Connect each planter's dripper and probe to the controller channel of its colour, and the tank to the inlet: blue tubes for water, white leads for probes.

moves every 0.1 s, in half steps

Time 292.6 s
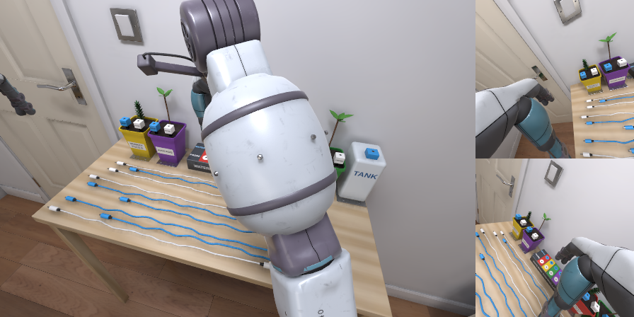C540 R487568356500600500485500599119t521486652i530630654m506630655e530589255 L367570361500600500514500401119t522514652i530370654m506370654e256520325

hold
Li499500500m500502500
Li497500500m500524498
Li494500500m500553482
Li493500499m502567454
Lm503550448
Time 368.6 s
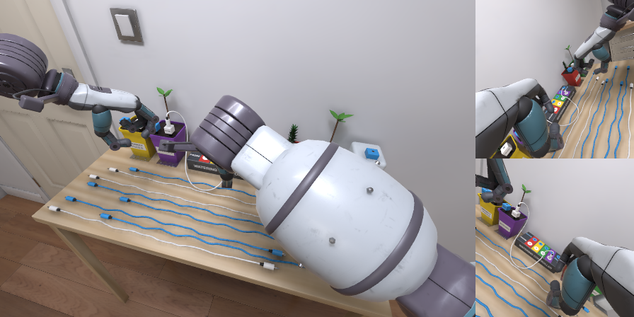C540 R500593348502599510515490598010t524537633i526580635m509554593e580571242 L441582362517599503421515440013t524465633i526418635m509446592e299552323

B500499500
B500496500
B500491500
B500486500
B499482500
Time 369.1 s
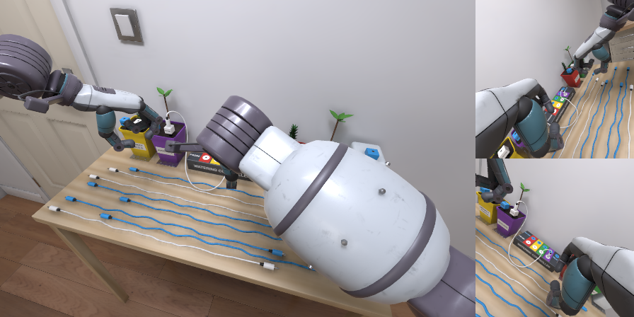C540 R504593347502599510515490598010t524537633i526580635m509554593e583571242 L444582361517599503421515440013t524465633i526418635m509446592e302552322

B499477499
R502500499 B499473499
B499470500
B499467500
L500500500 B499464500
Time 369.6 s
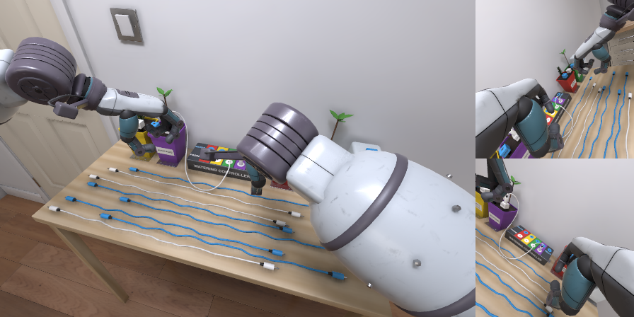C540 R519593343502599510515490598010t524537633i526580635m509554593e596571237 L459582357517599503421515440013t524465633i526418635m509446592e315552319

B499462499
B499461499
B499460499
B499460500
B499460500
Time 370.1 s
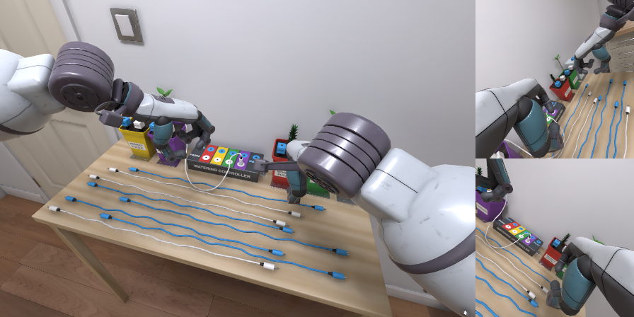C540 R538593337502599510516490598010t524537633i526580635m509554593e615571232 L478582351517599503421515440013t524465633i526418635m509446592e335552314

B499461500
B499462499
B499464499
B499467500
B499471500
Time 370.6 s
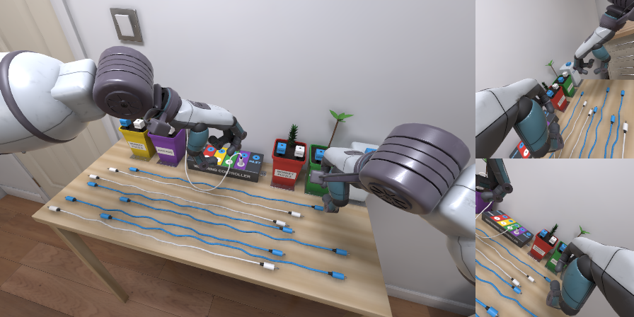C540 R557593332502599510516490598010t524537633i526580635m509554593e633571226 L497582346517599503421515441013t524465633i526418635m509446592e353552309

B499474500
B499478499
B499482500
B500486500
B500491500
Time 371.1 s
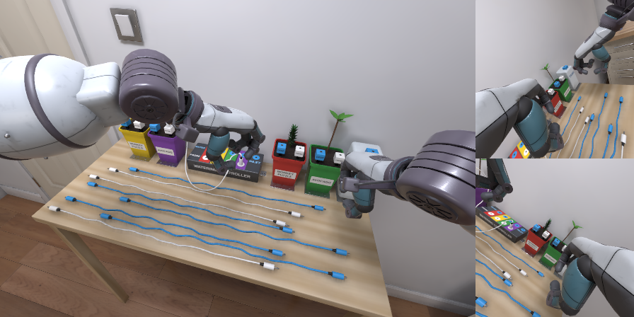C540 R566593329502599510516490598010t524537633i526580635m509554593e644571223 L506582343517599503421515441013t524465633i526418635m509446592e363552306

hold
hold
hold
R504520518 L500500503502500503500
R510544535 L504500505506500505500
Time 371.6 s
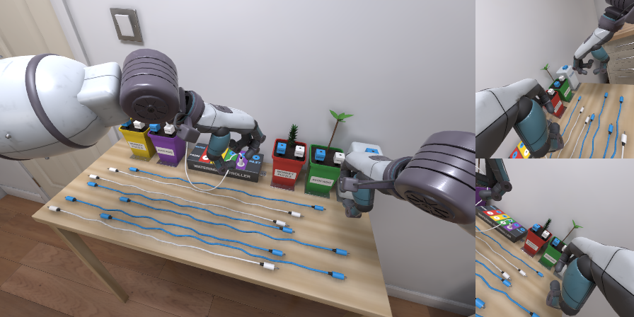C540 R566595331502599510516490598010t524537633i526580635m509554593e644572223 L506582344516599504421515441013t524465633i526418635m509446592e364552306

R516568556 L506500508510500510500
R517580568 L505502509513500510500
R517586573e488534524 L505500509513500510500
R515588572503500500500e487536523 L503500510514500512500
R514590567e486536524 L503498510514500512500
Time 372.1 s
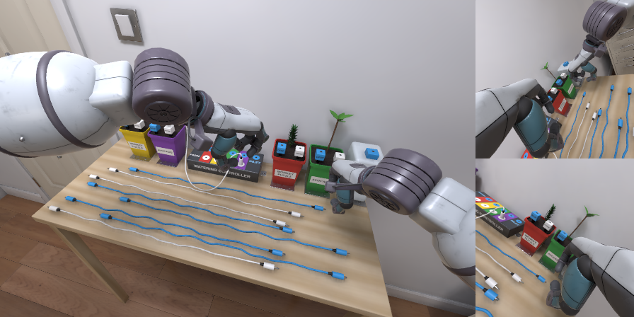C540 R570616348502600509516490598010t524537633i526580635m509554593e641580229 L507582347507599515419514442013t524465633i526418635m509446592e368549307

R514590560e484540522 L505498509513502510500
R510580543e488534514 L503502508510502510500
R507560525 L502500506508500507500
R503534510 L501500502
hold
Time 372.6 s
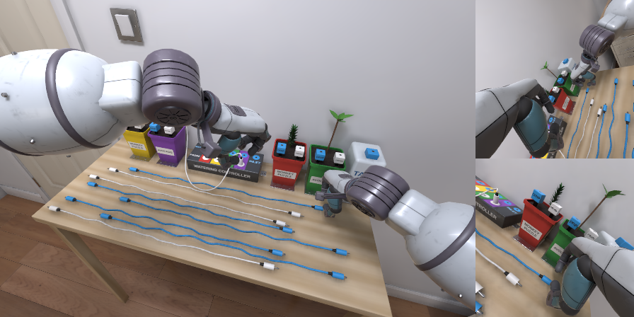C540 R573631356502599510516490598010t524537633i526580635m509554593e639587233 L507582348501598521418513444013t524465633i526418635m509446592e371547309

R497500500 L500498500501500502500
hold
hold
R502516503500498500500 L500502500
R503532508502496499500
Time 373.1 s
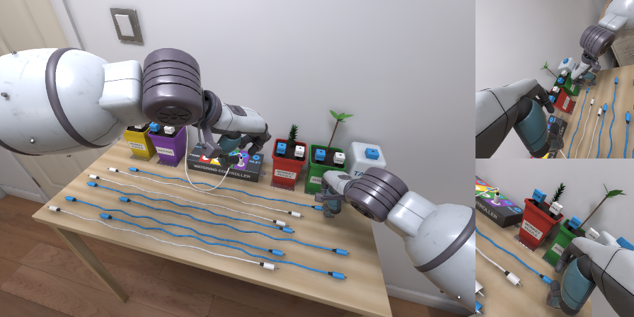C540 R573633356502599510515489598010t524537633i526580635m509554593e639588233 L507582348500598522418513444013t524465633i526418635m509446592e371547309

R505544509
R502540509500498500500
R502530506
R501518504
hold
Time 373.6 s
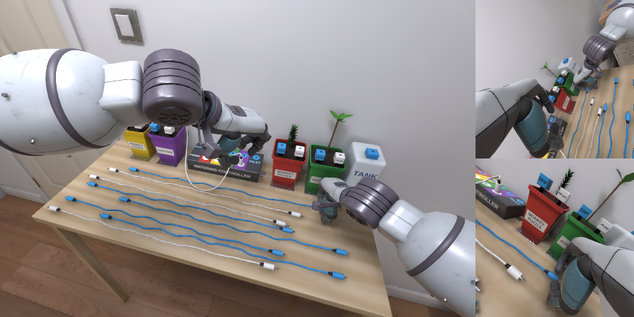C540 R573641358502599510514489598010t524537633i526580635m509554593e638592233 L507582348500598522418513444013t524465633i526418635m509446592e371547309

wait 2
R500500500
Ri500499501 L502500499499500498500
Rt500504500i501496501 L509500498496500495500
Ri501495500 L516500498492500493500
Rt500504500i501495500 L525502496487500490500
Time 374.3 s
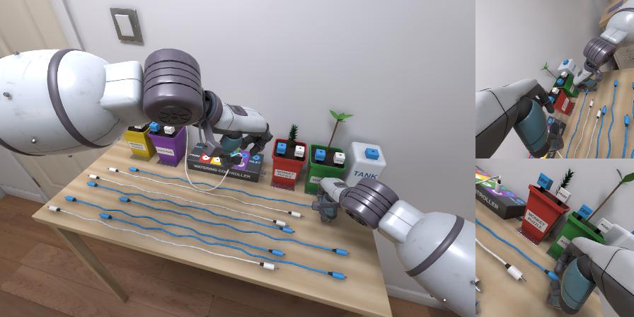C540 R573641358502599511514489598006t524539633i527577636m509554593e638592233 L509582348503598519419514443013t524465633i526418635m509446592e372548309

Rt500503500i500495500 L532504495485498487500
Ri500495500 L535506496483498485500
Rt500503500i501495500 L535504496483498485500e512512509
Rt500504500i501495500e501494502 L533504494482500484500e511512507
Rt500502498i500497498m500500499 L533504494482500484500
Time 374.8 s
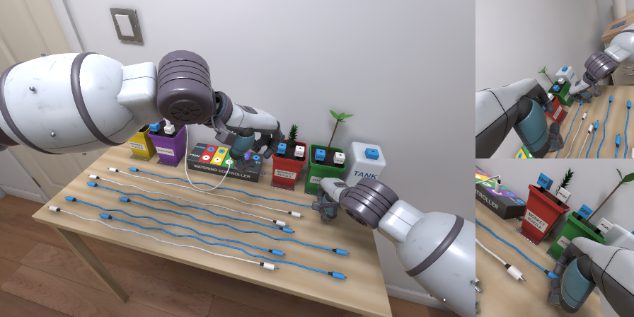C540 R573641358502599511514489598000t524542634i527571636m509554593e638592233 L518583346515599505421515440013t524465633i526418635m509446592e375551312

Rt501509495i501492495m500500497 L533504494483500485500
R499498498t502515491i503486491m500499496 L533504494483500485500
R498470491498500501500t502516491i503485491m500500496 L535504496483498485500
R495440484495500506500t503518491i503483490m500500496 L535504496484498482500
R484426477486502521500m500500496 L532504493484498482500
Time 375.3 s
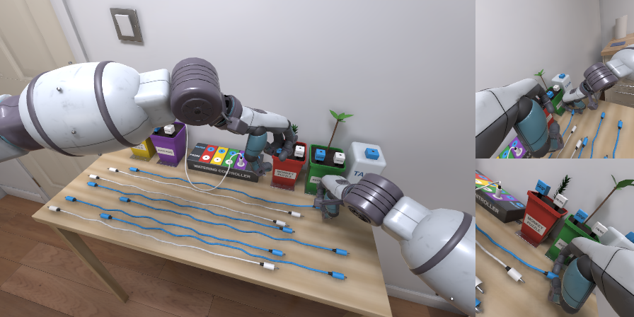C540 R573635356500600509514491599000t524544632i530570636m509554588e639589233 L527584344528596491424516438013t524465633i526418635m509446592e379556314

R475436474474504538500m500500496e504470502 L532506493482498484500
R470454475466504547500m500500496 L535506496483500485500
R470466478464504548500 L535508496483500485500
R468476479462504549500m500500496 L535510496483498485500e513522507
R468478479462504549500 L533512494483498485500e516522508
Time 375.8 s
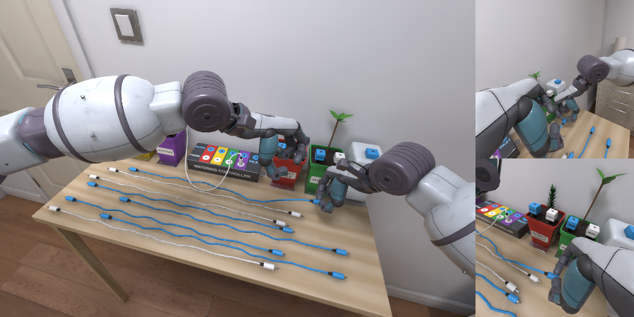C540 R564623349464592484515522596000t524544633i527570636m509554583e638586234 L536585342540589477426516434013t524465633i526418635m509446592e383563317

R467478477465504550500 L537518492485500484500e516528508
R469480476465506550500t503516492m500501498 L537530492486500485500
R470480478465506550500 L529540495490500490500
R470482478464504548500 L522546498
R471486479468504543500 L514544499
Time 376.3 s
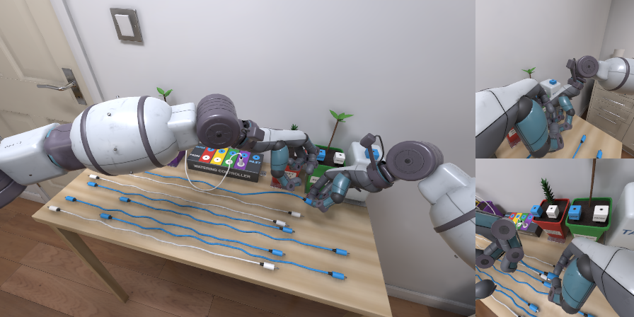C540 R554616342430561463502553584000t524544633i527570636m509555579e637591235 L544593340548582468428516433013t524465633i526418635m509446592e387570318

R474488482473502537500 L512544499499498498500
R484492489484502522500 L510554500e503522500
L508568504500500500500
L508564507
L506550505
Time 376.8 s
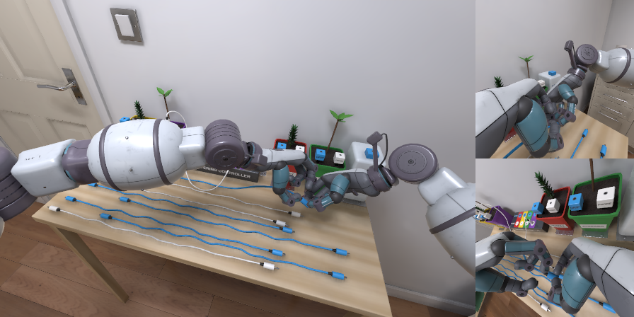C540 R550614339421544458494563577000t524544633i527570636m509555579e636595236 L547607341548581468428516432013t524465633i526418635m509446592e389577319

L504526502
hold
L500500500
hold
hold
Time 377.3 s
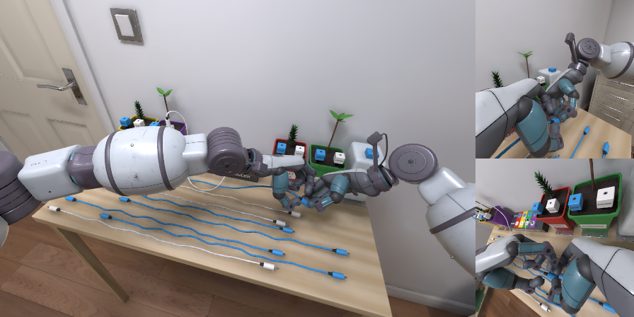C540 R550614339421544458494563577000t524544633i527570636m509555579e636595236 L547610341549581468428516432013t524465633i526418635m509446592e389579319

hold
hold
hold
L500500500502498499500
L500508497503488490500t500496500i500503501
L501516494505480481500t500495500i500504501
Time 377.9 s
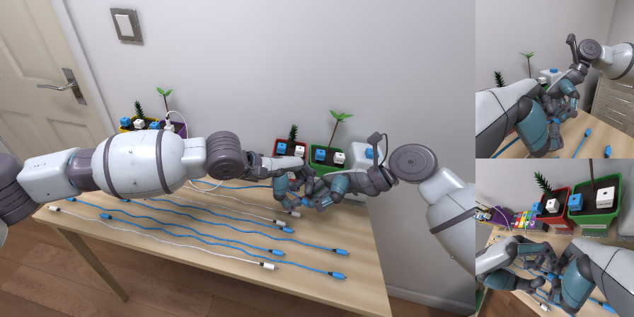C540 R550614339421544458494563577000t524544633i527570636m509555579e636595236 L548611341553580472433520429010t524464633i526420635m509446592e388580318

L501520492508476474500i501505500
L504516492508476474500i501506500e480584478
L504512492504484482500i501506500
R500500500500500503500 L503506498t500499500i501505500
Lt500503500i501505500
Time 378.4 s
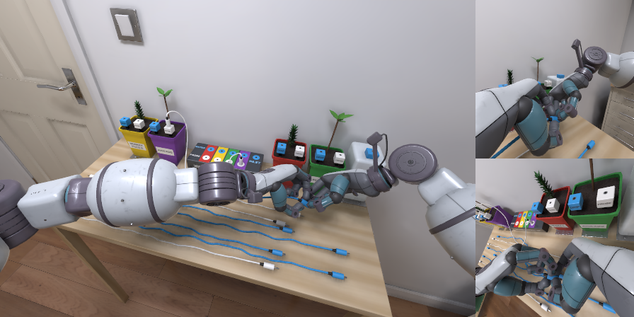C540 R550614339420543458493563577000t524544633i527570636m509555579e636595235 L549613340567572483446532422003t524460634i527428636m509446592e384594314

Li501505500
L502502499i500502500
Lt501489496i501508495m500500499
Rt504516493i504483489m500501499 Lt502480491i503515490m500500496
Lt503474487i504521485
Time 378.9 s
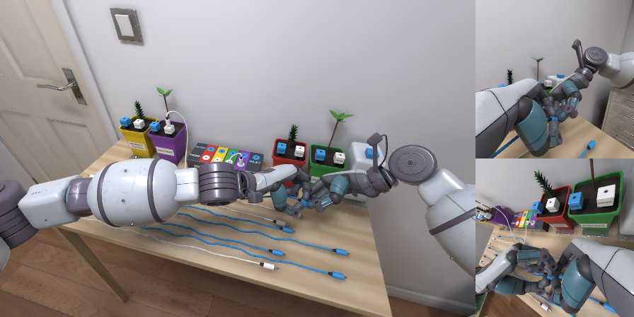C540 R550614339420543457493563577000t524544633i527570636m509556579e636595235 L549613340567572483446532422001t524459632i527430635m509445590e384594314

Lt503476488i505521486m500500496
Lt503477489m500500496
Li505522486
Lm500500496
Rt502512495i502488493
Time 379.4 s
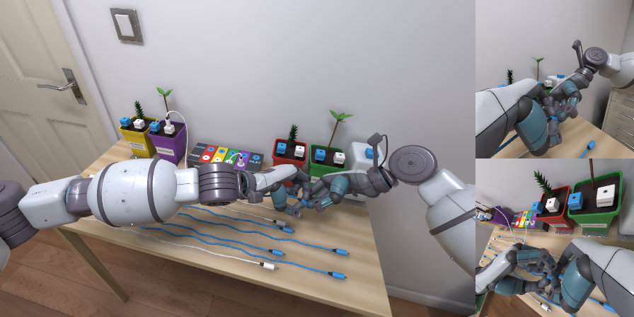C540 R550614339420543458493563577000t524544633i527570636m509556578e636595235 L549613340568572483446532422001t524458632i527430636m509443588e384594314

Rt501503499i501496498
R503500500t500499500i500501500 Lt503477488m500500496
hold
R504502499t500499500i500501500
R506504498t500499500i500501500 Lt503480491i504519488m500500496
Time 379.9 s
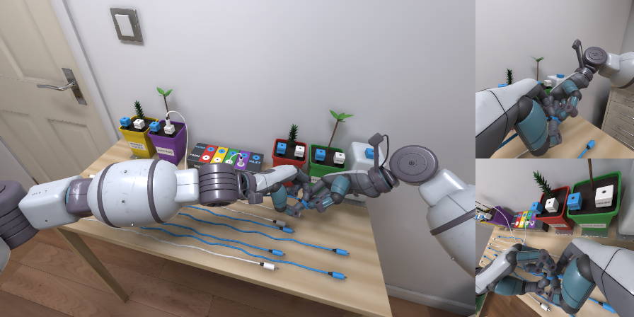C540 R551614339420543458493563577001t524542634i527571636m509556578e636596235 L549614340567572483446532422001t524458633i527431636m509442586e384595314

R515508496t500496500i499504500e507494492 Lt502484493i503516490
R526512495t500493499i499508499m500499505 Lt501488495i502512493
R539512495t500492500i499510499m500499507 Lm500500496
R549508498t500495500m500500507
R547504502t500498500m500500508
